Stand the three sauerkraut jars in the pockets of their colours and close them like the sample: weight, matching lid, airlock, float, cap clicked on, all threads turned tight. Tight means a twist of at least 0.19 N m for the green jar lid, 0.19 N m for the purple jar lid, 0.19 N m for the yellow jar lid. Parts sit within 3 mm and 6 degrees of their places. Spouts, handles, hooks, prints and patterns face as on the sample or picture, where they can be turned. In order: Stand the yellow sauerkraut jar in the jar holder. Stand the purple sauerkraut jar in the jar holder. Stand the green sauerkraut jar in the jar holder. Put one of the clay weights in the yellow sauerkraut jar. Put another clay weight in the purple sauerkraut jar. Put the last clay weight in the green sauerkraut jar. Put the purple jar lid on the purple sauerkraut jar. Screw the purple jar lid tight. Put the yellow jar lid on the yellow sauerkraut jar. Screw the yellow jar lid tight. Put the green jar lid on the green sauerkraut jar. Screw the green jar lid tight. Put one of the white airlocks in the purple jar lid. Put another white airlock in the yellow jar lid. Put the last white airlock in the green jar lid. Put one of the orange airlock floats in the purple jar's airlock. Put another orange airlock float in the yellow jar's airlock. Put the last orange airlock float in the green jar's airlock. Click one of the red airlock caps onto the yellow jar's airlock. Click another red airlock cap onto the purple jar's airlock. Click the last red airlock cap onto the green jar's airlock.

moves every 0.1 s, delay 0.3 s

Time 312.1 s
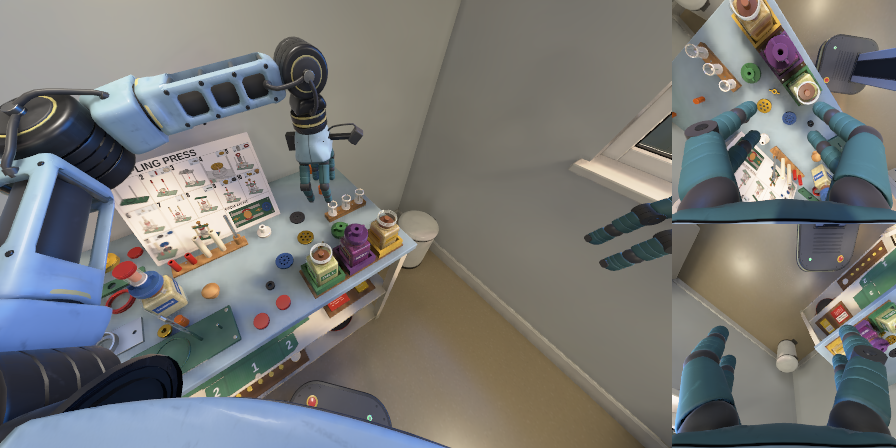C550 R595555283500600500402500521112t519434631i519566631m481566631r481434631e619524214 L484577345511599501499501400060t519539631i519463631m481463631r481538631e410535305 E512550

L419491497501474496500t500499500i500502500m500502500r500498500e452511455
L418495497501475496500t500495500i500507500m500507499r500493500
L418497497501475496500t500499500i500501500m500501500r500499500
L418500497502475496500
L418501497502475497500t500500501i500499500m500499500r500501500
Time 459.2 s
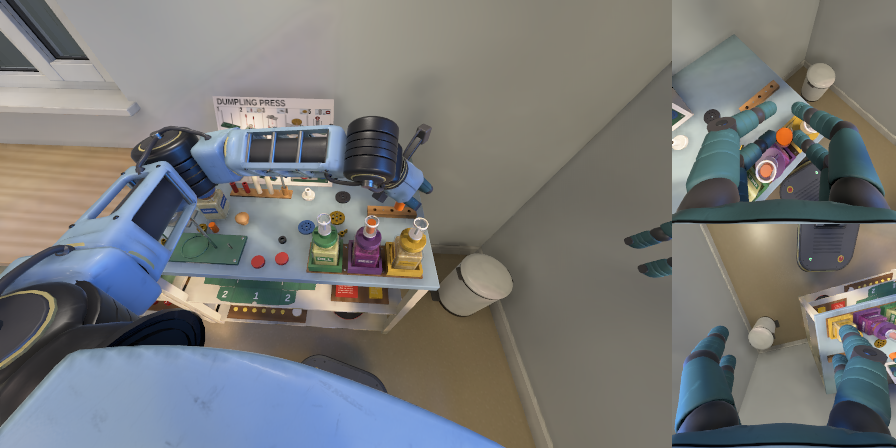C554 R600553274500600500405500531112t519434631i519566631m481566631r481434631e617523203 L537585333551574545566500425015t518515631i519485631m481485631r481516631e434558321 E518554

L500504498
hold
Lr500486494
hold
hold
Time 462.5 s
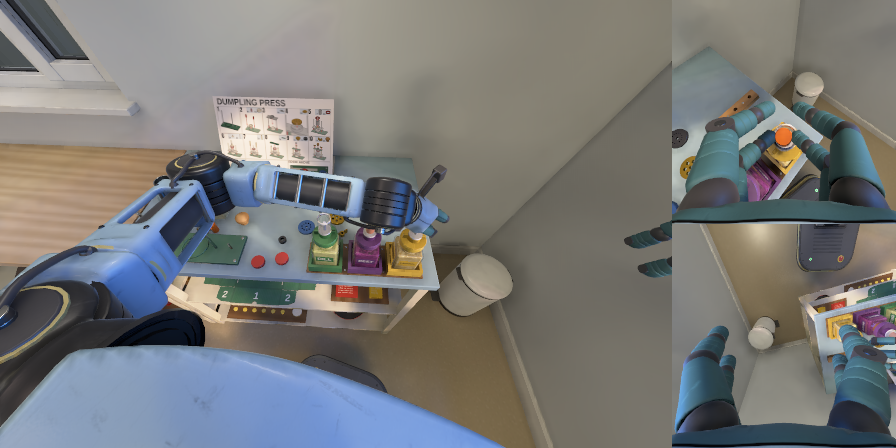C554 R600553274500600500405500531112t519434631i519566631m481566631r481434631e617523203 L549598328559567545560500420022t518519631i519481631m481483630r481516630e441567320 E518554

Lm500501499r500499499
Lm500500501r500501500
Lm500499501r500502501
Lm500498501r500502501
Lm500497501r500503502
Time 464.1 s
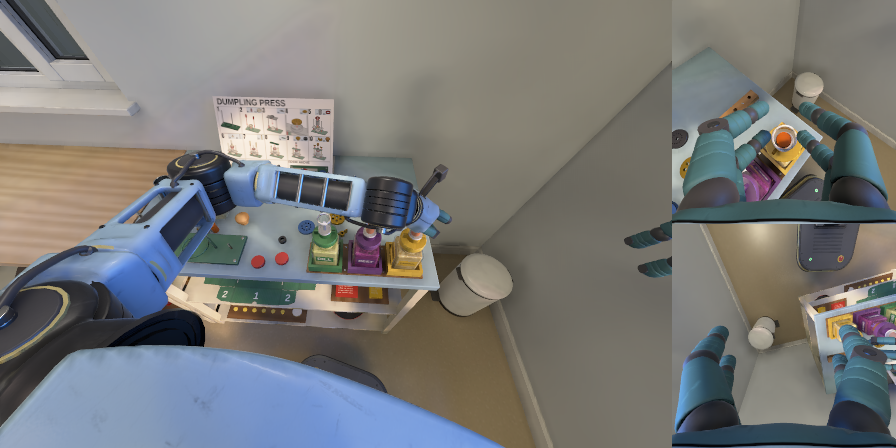C554 R600553274500600500405500531112t519434631i519566631m481566631r481434631e617523203 L549598328559567545560500420030t518523631i519477631m481477631r481523631e441567320 E518554

L491501510
L494505506
L497507502
L498508501
L498507499
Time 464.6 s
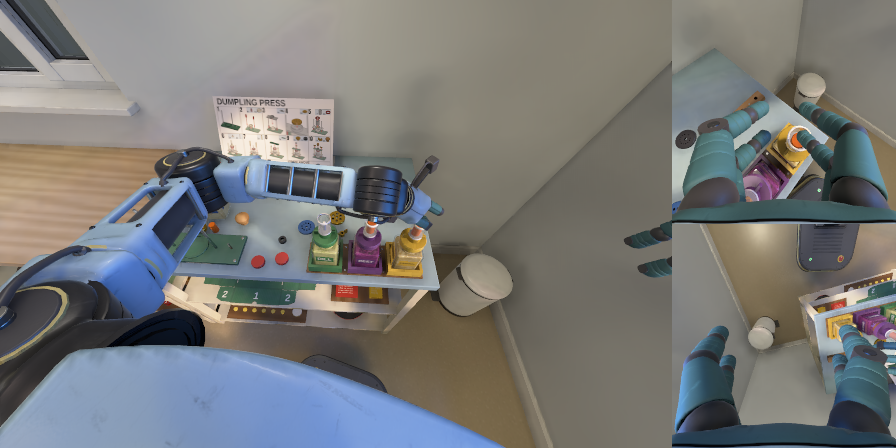C554 R600553274500600500405500531112t519434631i519566631m481566631r481434631e617523203 L546597333560567544560500420030t518523631i519477631m481477631r481523631e437566320 E518554

L498506499
L498504499501500500500
hold
hold
hold
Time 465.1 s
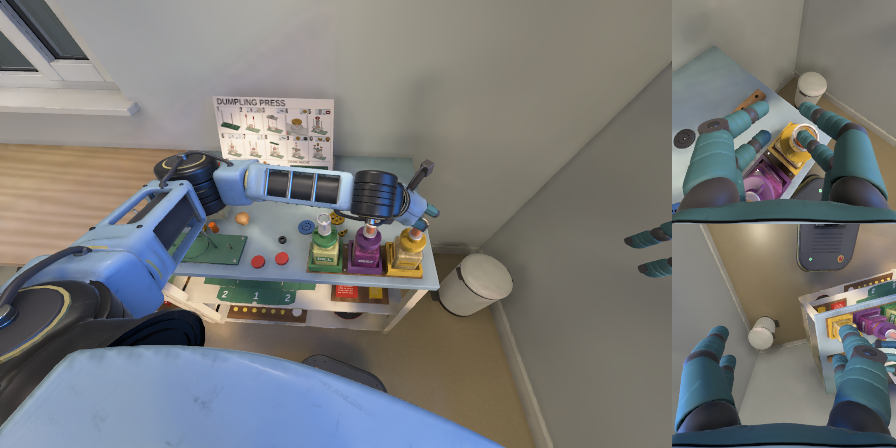C554 R600553274500600500405500531112t519434631i519566631m481566631r481434631e617523203 L545600333559567545560500420030t518523631i519477631m481477631r481523631e436567319 E518554

L499500500
hold
L500499500
hold
hold
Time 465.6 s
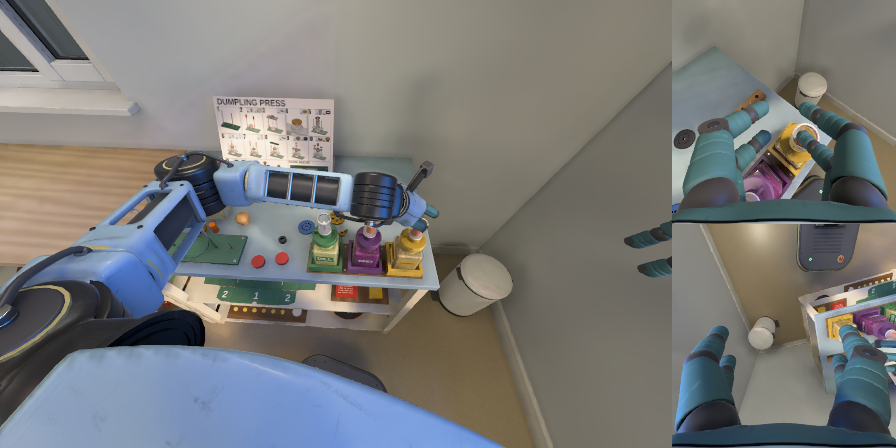C554 R600554274500600500405500531112t519434631i519566631m481566631r481434631e617523203 L545600334559567545560500420030t518523631i519477631m481477631r481523631e436567319 E518554

L500499500
hold
hold
L499496499
L499492499
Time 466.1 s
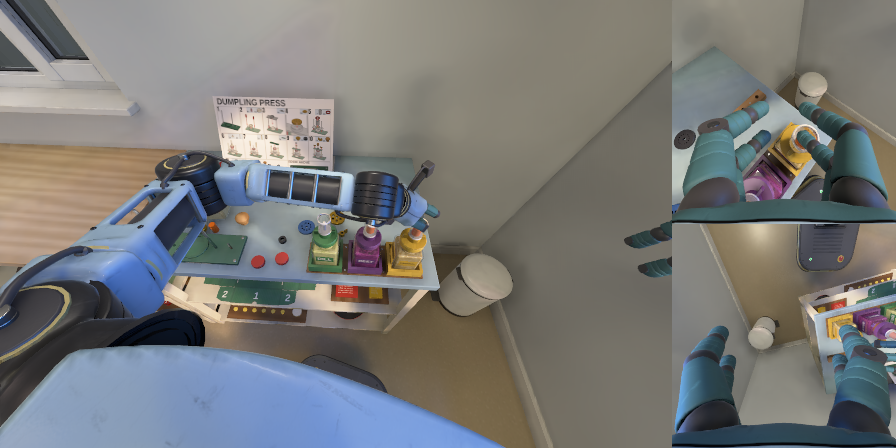C554 R600553274500600500405500531112t519434631i519566631m481566631r481434631e617523203 L545600334559567545560500420030t518523631i519477631m481477631r481523631e437567319 E518554

L500490498
L501490496
L503493492
L505497488
L507500485
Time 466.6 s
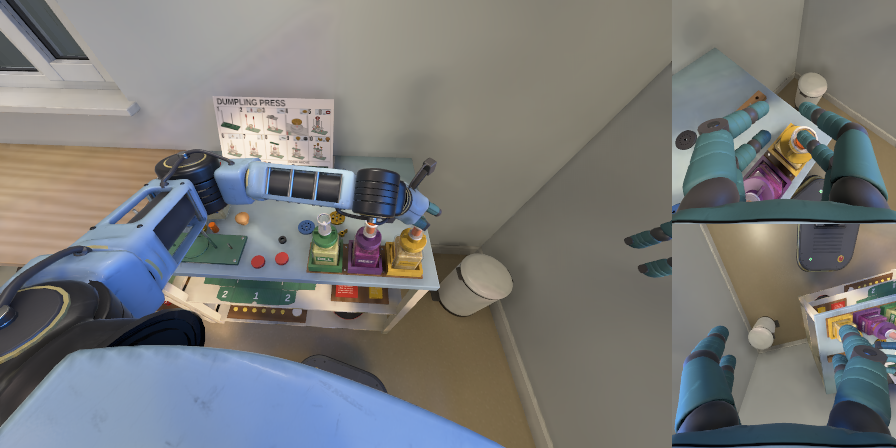C554 R600553274500600500405500531112t519434631i519566631m481566631r481434631e617523203 L546598333559567545560500420030t518523631i519477631m481477631r481523631e438566320 E518554

L507501486
L504501490
hold
hold
hold
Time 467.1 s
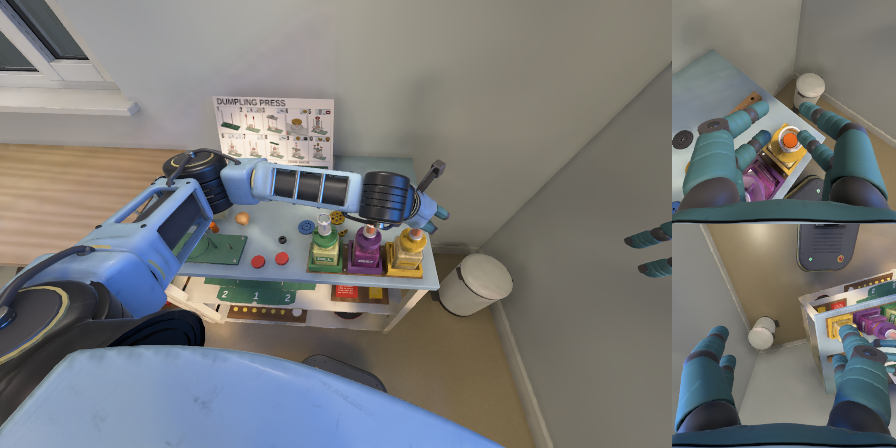C554 R600553274500600500405500531112t519434631i519566631m481566631r481434631e617523203 L548597329559567545560501420030t518523631i519477631m481477631r481523631e441567320 E518554

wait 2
L496490498499497501500
L491481497498493502500
L482475497495485505500e509482504
L474476499492478507500
L467478504490472509500
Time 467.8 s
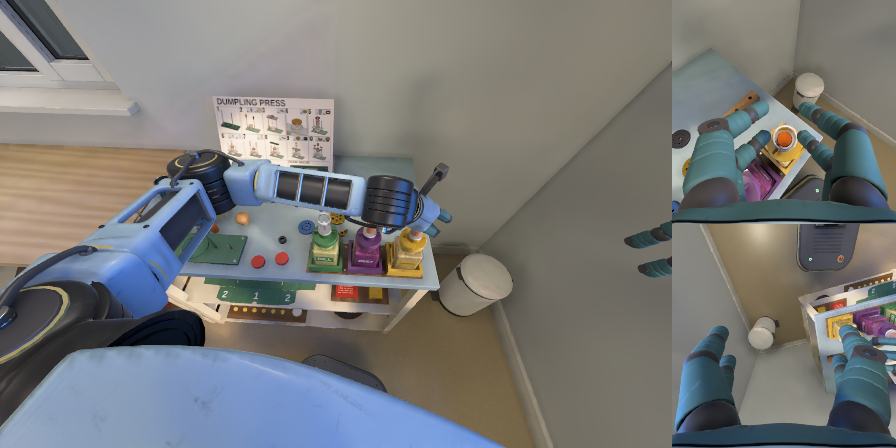C554 R600553274500600500405500531112t519434631i519566631m481566631r481434631e617523203 L549596328559567545561500420030t518523631i519477631m481477631r481523631e442566320 E518554

L462481509488469509500
L459483513487467509500
L458485516486467508500e502483502
L456488518486466506500e496478502
Re500499502 L455490520487466505500e488471502
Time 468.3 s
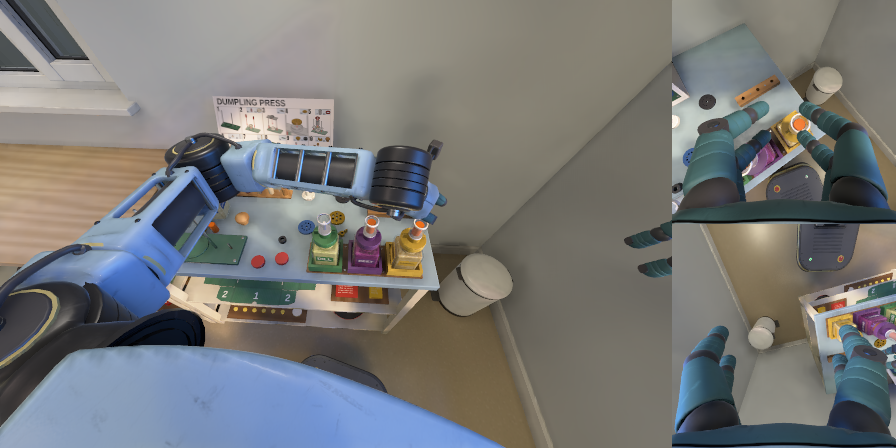C554 R600553274500600500405500531112t519434631i519566631m481566631r481434631e617523203 L536587330534578552584499446030t518523631i519477631m481477631r481523631e445559321 E518554

Re500499502 L453493520488466503500e482470501
L451496520489465502500e477470499
L449501519489465500500e473474498
L448505518491465499500e471478496
L446509517492465499500e467480494
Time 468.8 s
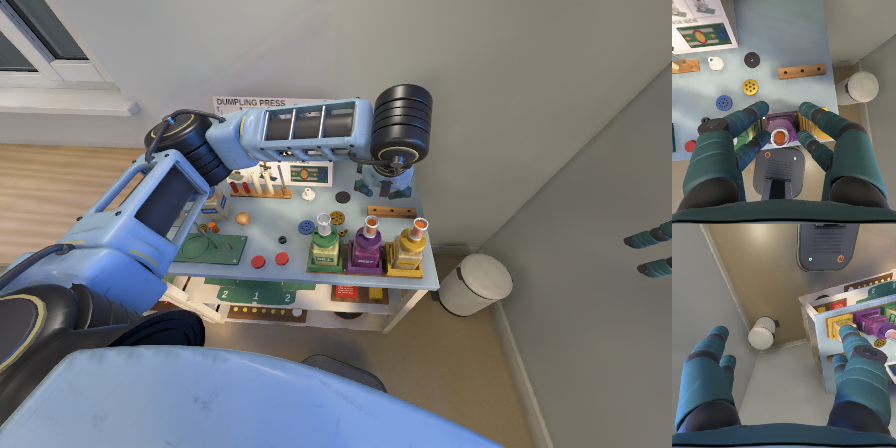C554 R600554274500600500405500531112t519434631i519566631m481566631r481434631e617523203 L518583337505589545600499491030t518523631i519477631m481477631r481523631e440548322 E518554

L445514516494464499500e467489493
L443516514495464498500e466499492
L442519513495464498500e465508491
L441523512496465497500e464512489
L441526512496465497500e464512487
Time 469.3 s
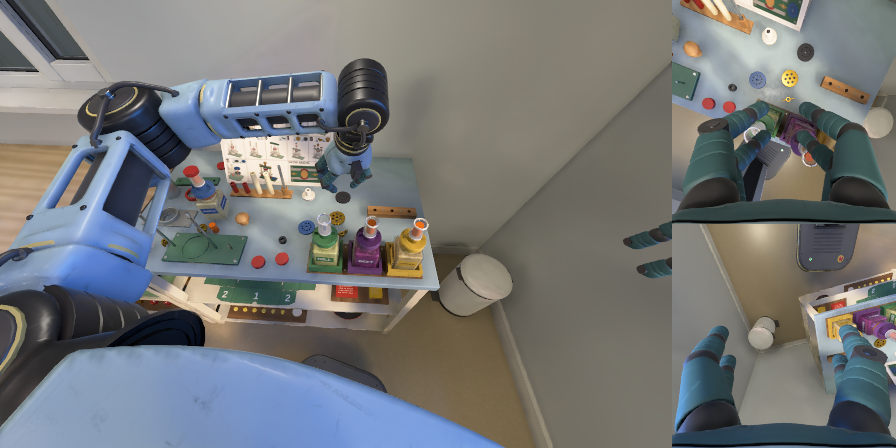C554 R600554274500600500405500531112t519434631i519566631m481566631r481434631e617523203 L498586344488594533593499536030t518523631i519477631m481477631r481523631e429542320 E518554

L441527511497465497500
L442527511497465496500
L443526509496465494500
L446524509496465493500
L450520507497465492500
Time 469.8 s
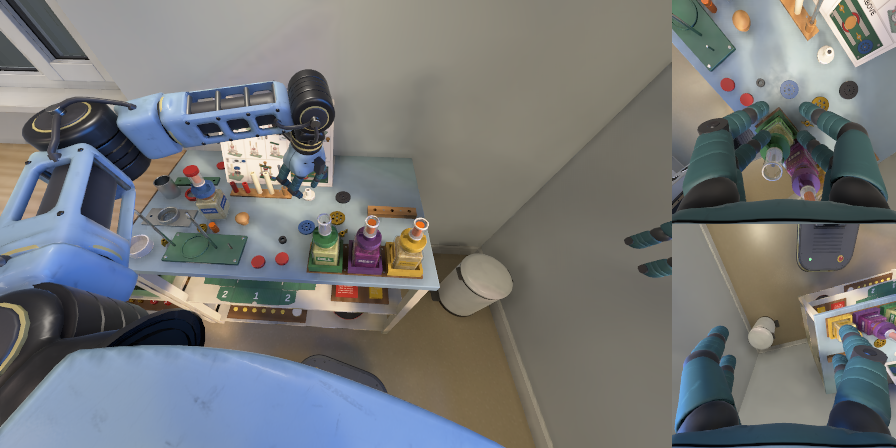C554 R600554274500600500405500531112t519434631i519566631m481566631r481434631e617523203 L472597350479596516560499580030t518523631i519477631m481477631r481523631e410547313 E518554

L454516505498465493500
L459510502499465493500
L463507500500465493500
L468502498501465494500
L470499497501465496500
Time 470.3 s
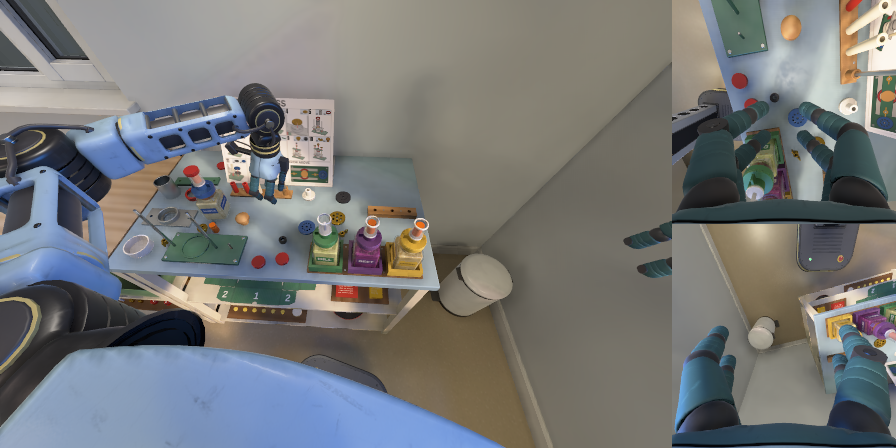C554 R600554274500600500405500531112t519434631i519566631m481566631r481434631e618523203 L451606353485599502513500599030t518523631i519477631m481477631r481523631e397551304 E518554

L473497496501465497500
L474496496501465498500
L473496495501464498500
L472498495501464499500
L468501495500464499500
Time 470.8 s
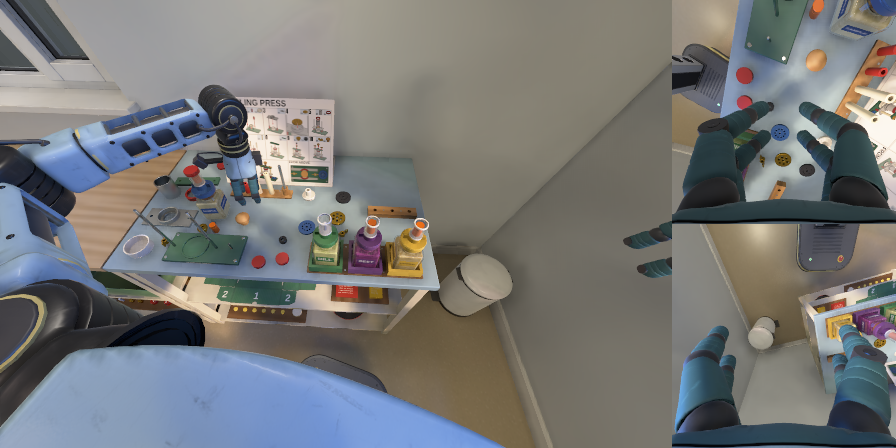C554 R600554274500600500405500531112t519434631i519566631m481566631r481434631e618523203 L438607352493600498463500593030t518523631i519477631m481477631r481523631e390551296 E518554

L464505496500465500500
L456513499499465500500
L448522502499466501500
L439535505498469501500
L434543508498473502500
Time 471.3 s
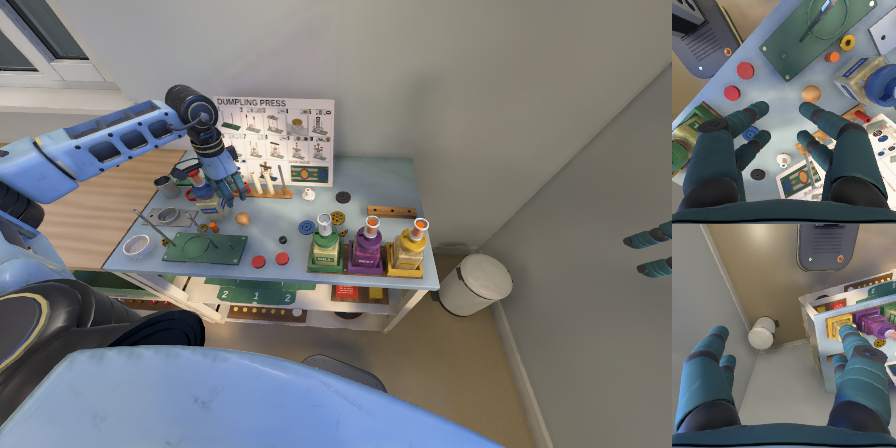C554 R600554274500600500405500531112t519434631i519566631m481566631r481434631e618523203 L427607351496600495425500566030t518523631i519477631m481477631r481523631e385551290 E518554

L440544508498481502500
L451538507499487502500
L470524504
hold
L496503500
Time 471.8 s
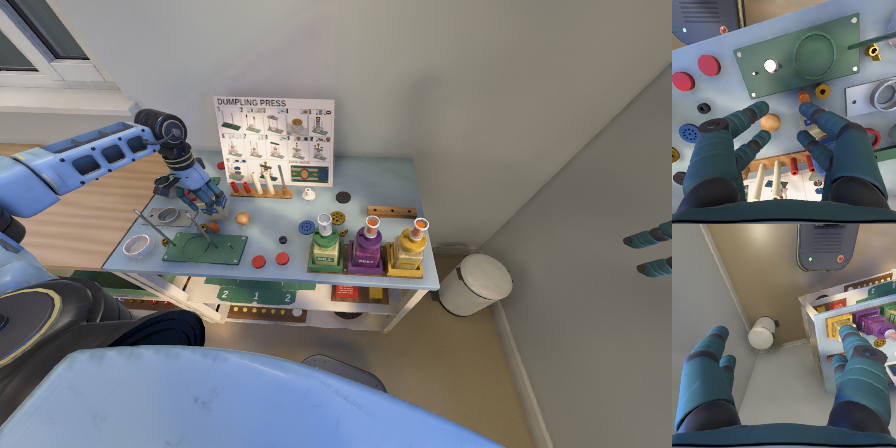C554 R600554274500600500405500531112t519434631i519566631m481566631r481434631e618523203 L404621353498600491404501529030t518523631i519477631m481477631r481523631e383552286 E518554

L500500499500500500500
hold
hold
hold
L500499499
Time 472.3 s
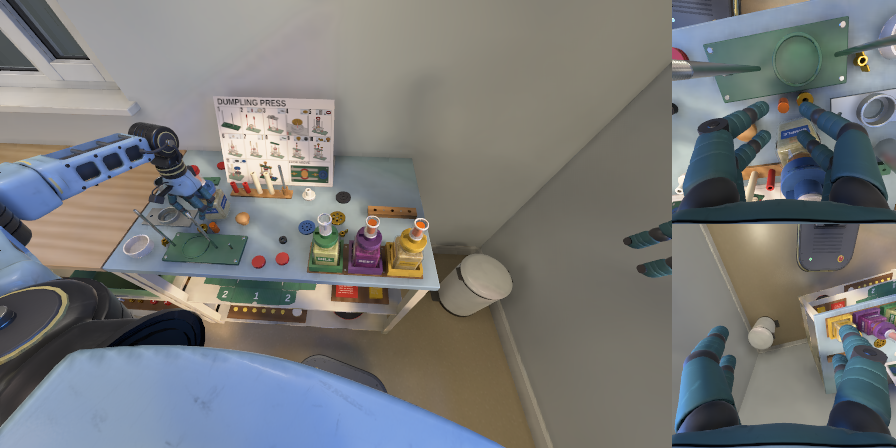C554 R600554274500600500405500531112t519434631i519566631m481566631r481434631e618523203 L396627354498600490403500523030t518523631i519477631m481477631r481523631e383553287 E518554

hold
L501499499
L502499499
hold
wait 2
L500507497500502500500
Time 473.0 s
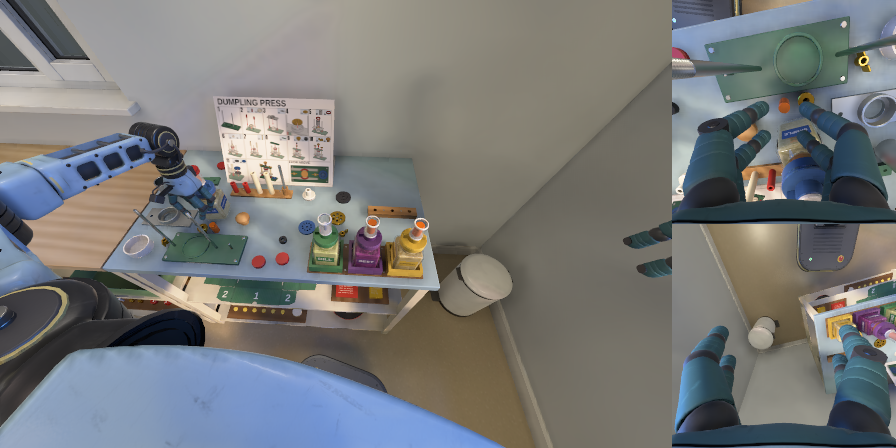C554 R600554274500600500405500531112t519434631i519566631m481566631r481434631e618523203 L396627354498599490403500523030t518523631i519477631m481477631r481523631e384553287 E518554

L499516496500503500500
L498527495500505500500
L498533495500506500500
L498535494500506500500
L499533495500505500500
L499528496501504500500
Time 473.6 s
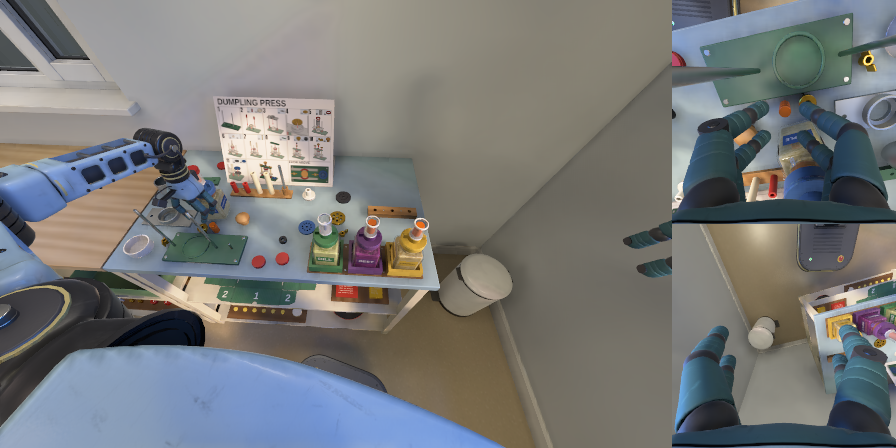C554 R600554274500600500405500531112t519434631i519566631m481566631r481434631e618523203 L396631354498599490403500526030t518523631i519477631m481477631r481523631e384554287 E518554

L499523497
L500515497
L500507498
hold
hold
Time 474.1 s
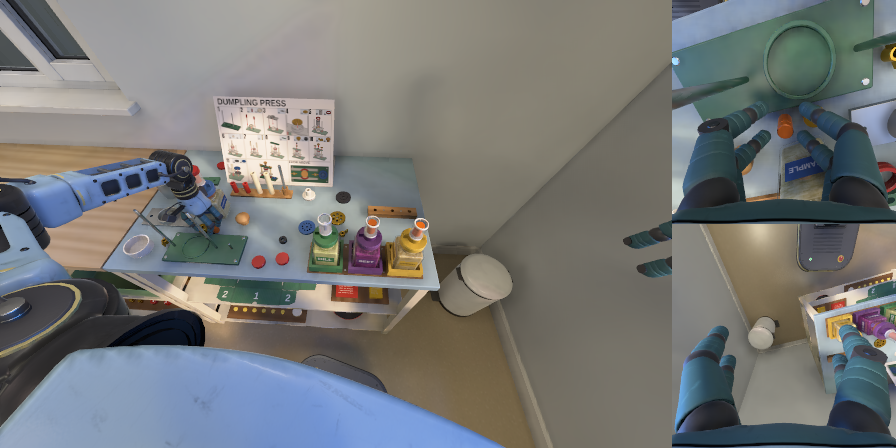C554 R600554274500600500405500531112t519434631i519566631m481566631r481434631e618523203 L395645352497599490405500532030t518523631i519477631m481477631r481523631e385557289 E518554

L500499499t500495500i500505500m500505500r500494500
hold
Lt500495500i500505500m500505500r500494500
Lt500499500i500501500m500501500r500498500
Lt500496499i500506498m500506498r500493498
Lt500493498i500512496m500512496r500488496
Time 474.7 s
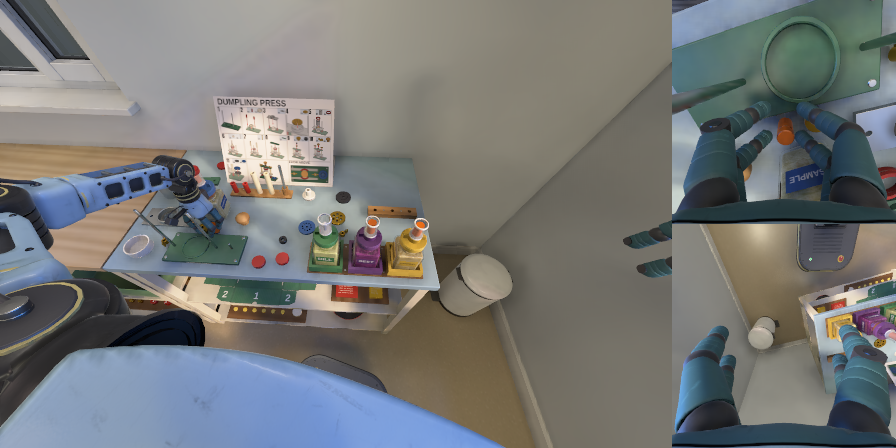C554 R600554274500600500405500531112t519434631i519566631m481566631r481434631e618523203 L395647352497599490405500533024t518520631i519480631m481480631r481520631e386557290 E518554

Lt500490496i500516494m500517494r500483493
hold
Lt500504502i500493503m500501500r500500501
Lm500501501
hold
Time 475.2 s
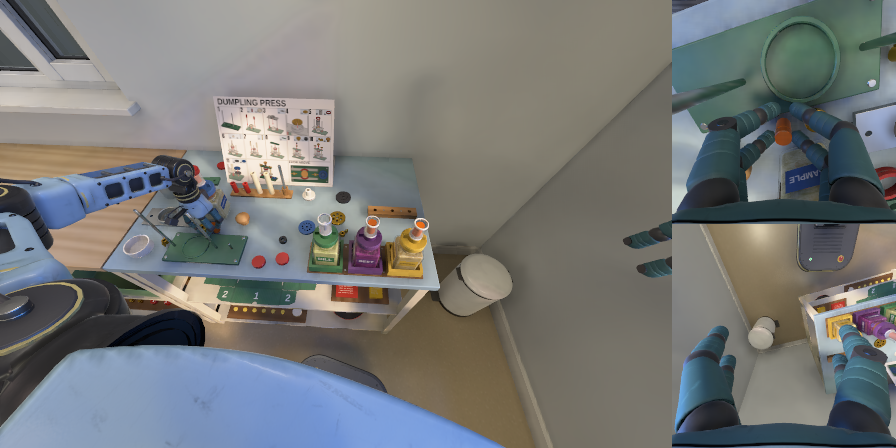C554 R600554274500600500405500531112t519434631i519566631m481566631r481434631e618523203 L395647352497599490405500533000t518510628i519494627m481484630r481515631e386557290 E518554

Lr500498499
Lm500503500
Lm500503499
Lr500497499
L500495499m500503499
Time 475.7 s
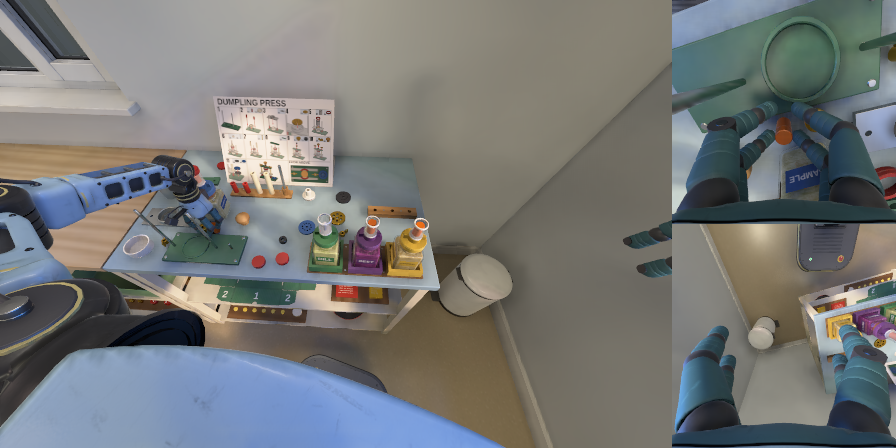C554 R600554274500600500405500531112t519434631i519566631m481566631r481434631e618523203 L395647352497599490405500533014t518515631i519485631m481483632r481517632e386557290 E518554

L500487499m500503499
L501475499m500504499r500496499
L502462499r500496498
L505451500r500495498
L509442501500501500500
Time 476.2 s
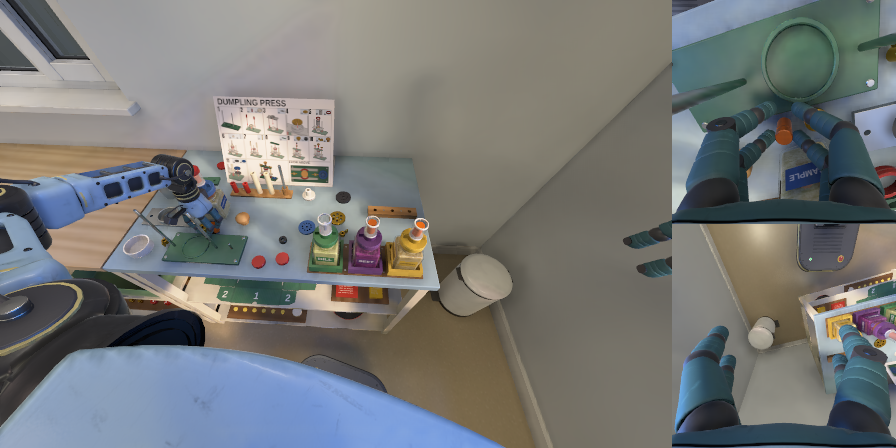C554 R600554274500600500405500531112t519434631i519566631m481566631r481434631e618523203 L395644352497600491405500533015t518515631i519485631m481483632r481517632e385556288 E518554

L517438502m500505498
L525438503
L535443505499501500500
L544450507r500495498
L552460508499502500500r500494498
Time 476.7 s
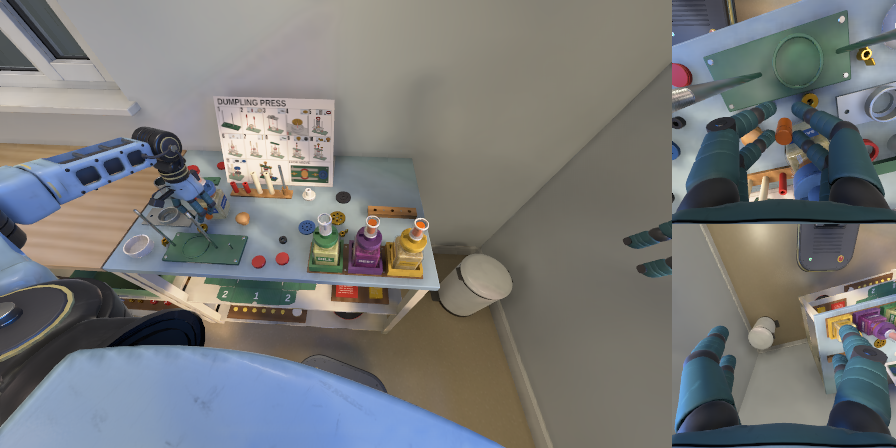C554 R600554274500600500405500531112t519434631i519566631m481566631r481434631e618523203 L399623353497600491406500534015t518515631i519485631m481483632r481517631e383552285 E518554

L559469509m500505498
L563476506500502500500r500494499
L566480502m500506498e522498530
L566482495500501500500
L565482489500502500500r500493498
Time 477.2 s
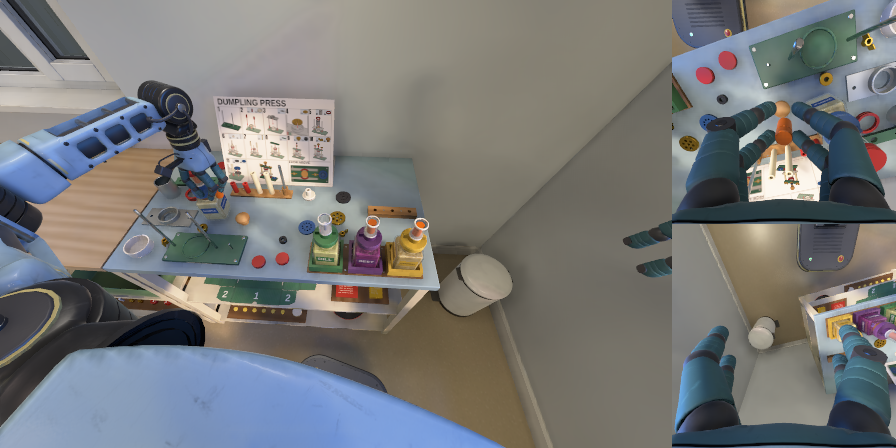C554 R600554274500600500405500531112t519434631i519566631m481566631r481434631e618523203 L418605356496599490406500535015t518515631i519485631m481483631r481517631e388552294 E518554

L563482483
L562482478
L560483474500501499500m500507498
L559483470r500493498
L557483467499502499500
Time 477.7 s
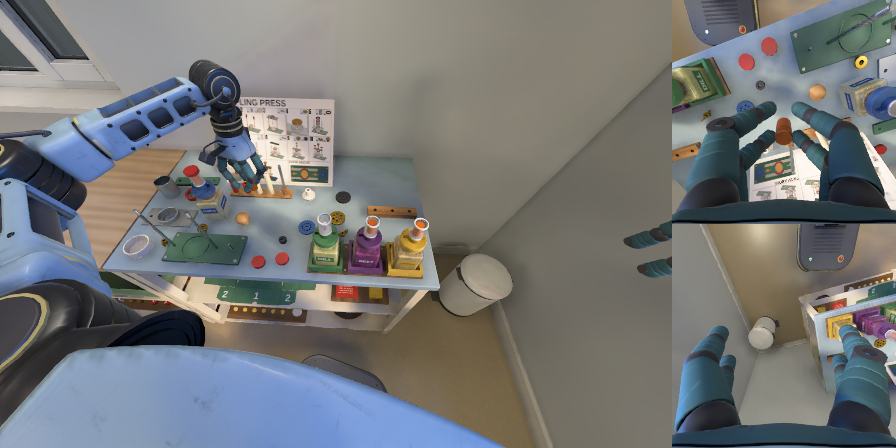C554 R600554274500600500405500531112t519434631i519566631m481566631r481434631e617523203 L443598354495599491407499537015t518515631i519485631m481483631r481516632e395551302 E518554

L556483465r500492497
L552484465
Re500499502 L547485466500501499500e527492516
L539488470m500508498e523486512
L529491477e519484509
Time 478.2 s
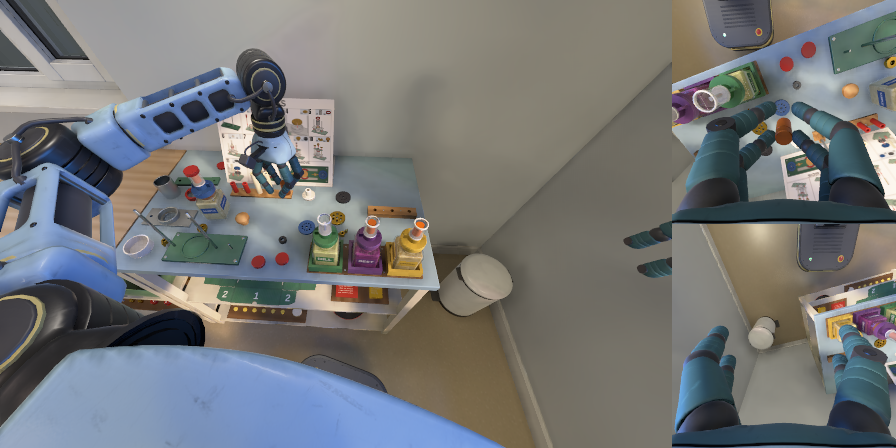C554 R600554274500600500405500531112t519434631i519566631m481566631r481434631e617523203 L467591342495599491408499539015t518515631i519484631m481484631r481516631e405550310 E518554

L519494485e513491506
L509496492e507495503
Lm500509497
Lr500492497
L499500499
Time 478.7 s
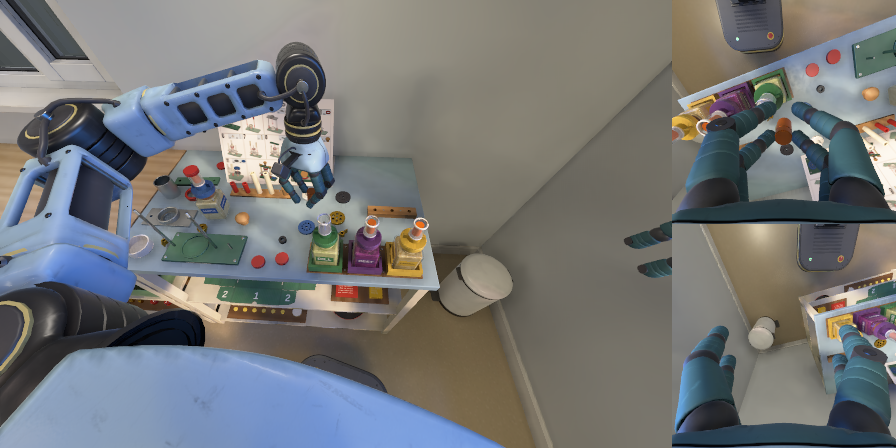C554 R600554274500600500405500531112t519434631i519566631m481566631r481434631e617523203 L483587331495599491408499540015t518515631i519484631m481483632r481516631e413546315 E518554

hold
hold
Lm500510496
hold
hold
Lr500491497
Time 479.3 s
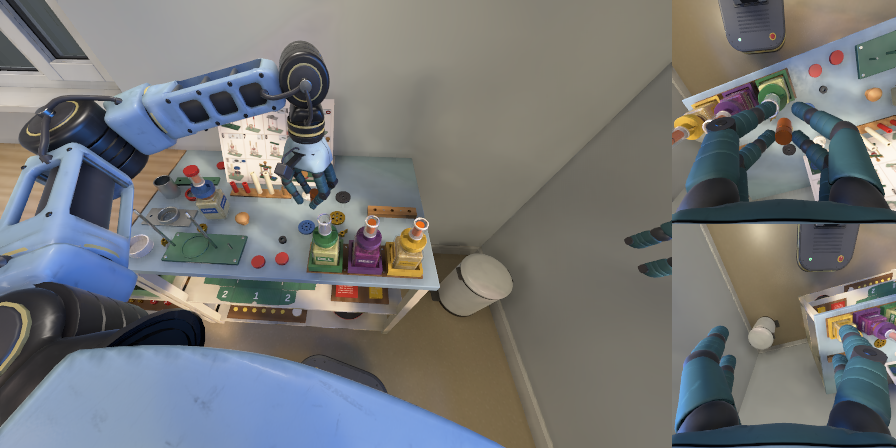C554 R600553274500600500405500531112t519434631i519566631m481566631r481434631e617523203 L484586331496599491408500540015t518515631i519484631m481483632r481516631e414545315 E518554

hold
L498500499
Lr500490497
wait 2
L505504494
L510508488
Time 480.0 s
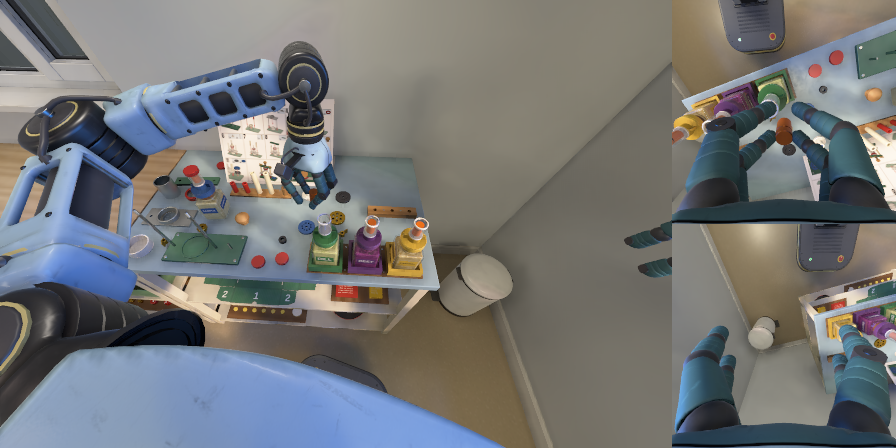C554 R600553274500600500405500531112t519434631i519566631m481566631r481434631e617523203 L484586331496599491408500540015t518515631i519484631m481484631r481517631e414545315 E518554

L513516485m500510497r500489497
L513521486
L508522490
L504520494r500489496
L500517497
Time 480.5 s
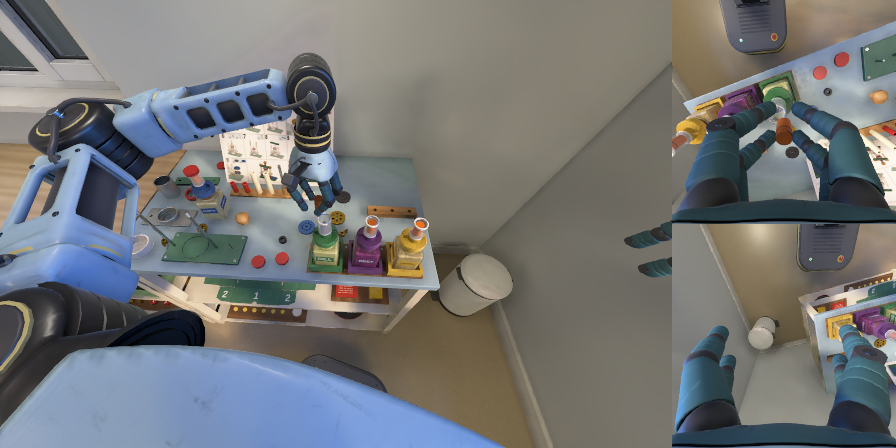C554 R600553274500600500405500531112t519434631i519566631m481566631r481434631e617523203 L487590328495599491408499540015t518515631i519484631m481484631r481516632e415546316 E518554

L499515499
L499514499
L499512499500500499500m500511496
L499509499
hold
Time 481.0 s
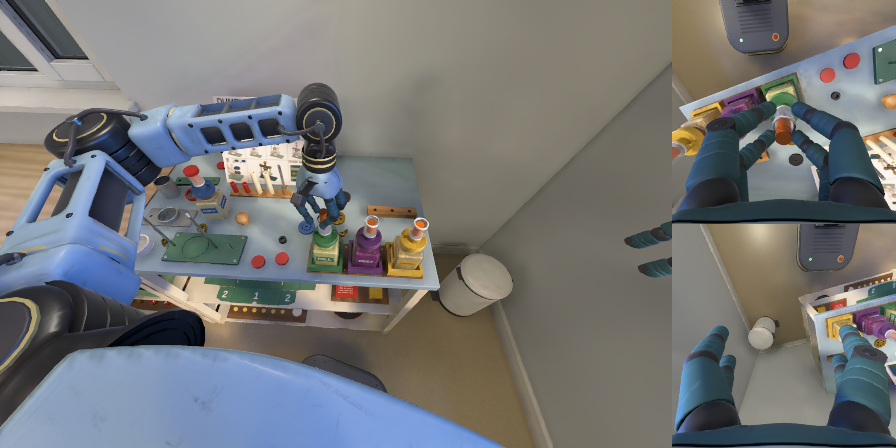C554 R600553274500600500405500531112t519434631i519566631m481566631r481434631e617523203 L489598326496599491408500540015t518515631i519484631m481484631r481516632e416550316 E518554

Lr500489495
hold
hold
Lt500505500i500495500m500507496r500494496
Lt500508500i500492500m500503496r500498496
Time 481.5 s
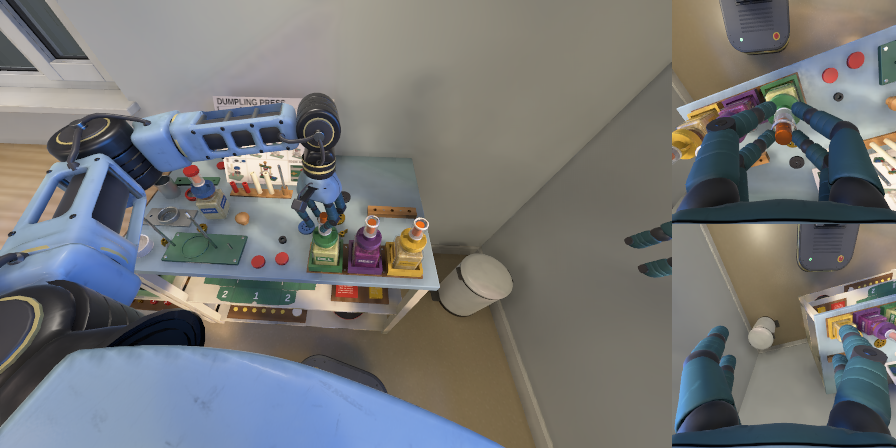C554 R600553274500600500405500531112t519434631i519566631m481566631r481434631e617523203 L489601326496599491408500540015t518515631i519484631m481484631r481516631e416551316 E518554

L499499500m500502497r500499497
Li500496500m500501498r500500498
Lm500500499r500501499
Lm500498500r500501500
Lm500497500r500502501
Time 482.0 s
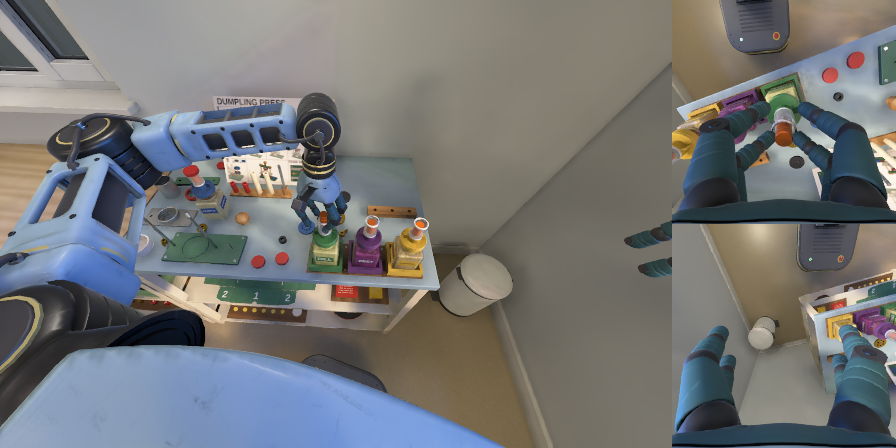C554 R600553274500600500405500531112t519434631i519566631m481566631r481434631e617523203 L489600326496599491408500540029t518523631i519478631m481483629r481517629e416551316 E518554

Lm500496501r500503502
Lm500496502r500504502
hold
Lm500498501r500502501
hold
hold
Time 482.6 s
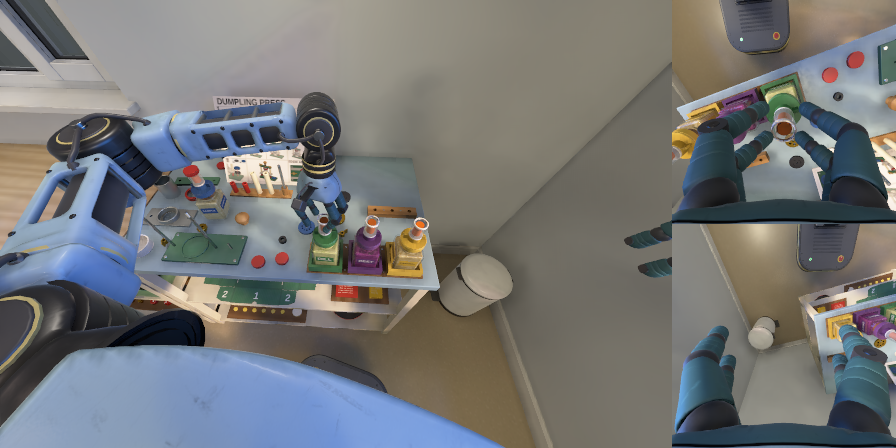C554 R600553274500600500405500531112t519434631i519566631m481566631r481434631e617523203 L489600326496599491408500540030t518523631i519477631m481479630r481521630e416551316 E518554

L499491499500501500500
L497482499500502500500i500499500m500499500r500501500
L489476500501507500500
L478477500501512499500t500501500i500499500m500498500
L463489500502518499500r500501500
L450504500502521499500t500502500i500499500m500498500r500502500
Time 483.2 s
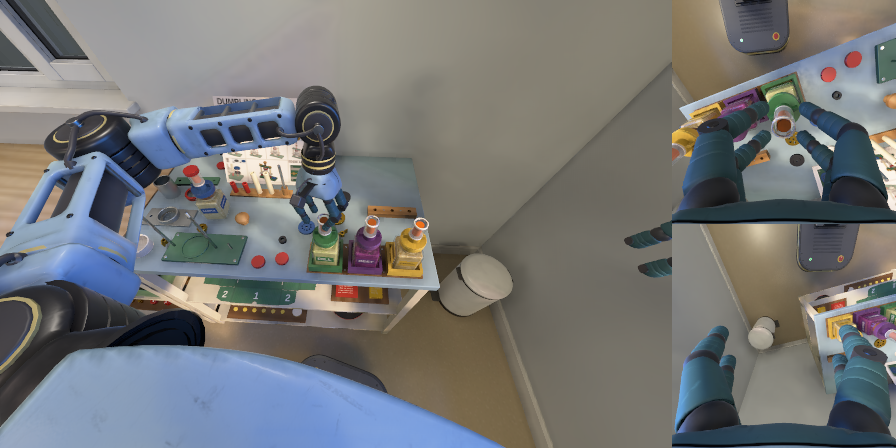C554 R600553274500600500405500531112t519434631i519566631m481566631r481434631e617523203 L488596326496600491409500542031t518523631i519476631m481477631r481523631e415549316 E518554

L442519501502523499500
L439528501502523499500i500498500
L439535501502523499500t500501500
L442540501502523499500t500501500m500499500r500501500
L449546500502523499500i500499500
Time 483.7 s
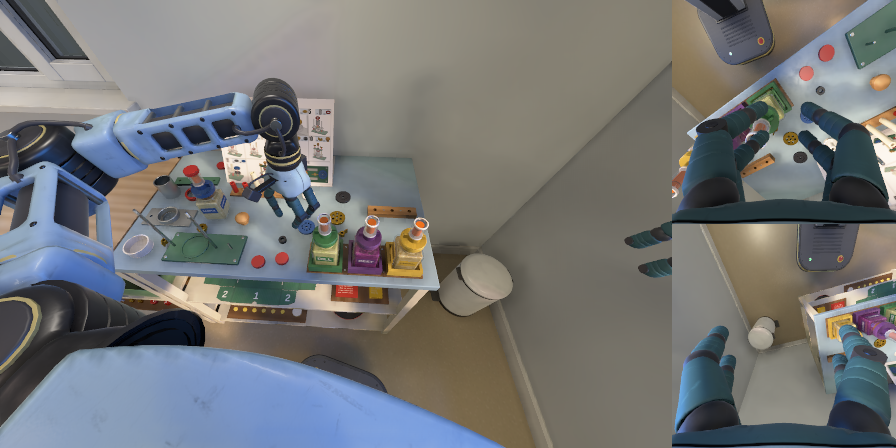C554 R600553274500600500405500531112t519434631i519566631m481566631r481434631e617523203 L469598327496600495425501566034t518525631i519475631m481475631r481525631e399550305 E518554

L456552500501523498500t500501500i500499500m500498500r500502500
L465558499501522498500i500499500
L473562499501521498500t500501500i500499500
L482561499502518499500
L489556499502515499500
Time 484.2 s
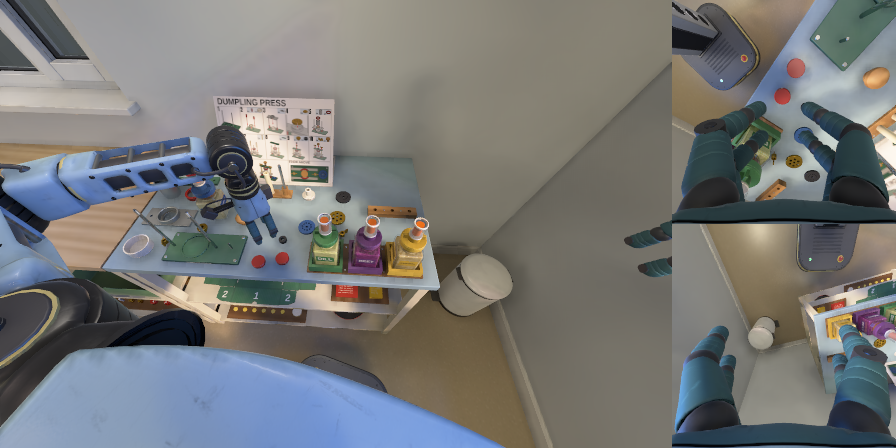C554 R600553274500600500405500531112t519434631i519566631m481566631r481434631e618523204 L450615328498600498448501585037t518526631i519474631m481474631r481526631e386552292 E518554

L494545499501512499500
L498533499501509499500
L499519499
L500509499
hold
